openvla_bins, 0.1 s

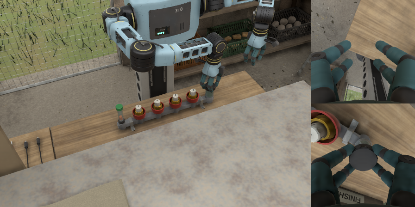R 244 -81 1325, 3 71 70, 60 -58 56, 26, tips 19 -21 130, 19 21 130, -19 23 130, -19 -22 130. L 450 -208 1370, 3 71 71, -67 53 -51, 39, tips 19 28 131, 19 -27 131, -19 -27 131, -19 27 131. Base. Camera 1783, -3 -71 -70

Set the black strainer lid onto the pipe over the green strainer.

128 128 128 128 128 128 26 128 119 132 127 141 137 127 141 138 127 114 138 128 128 128 128 128 128 88 128 128 128 128 128 128 128 128 128 128 128 128 128 128 128
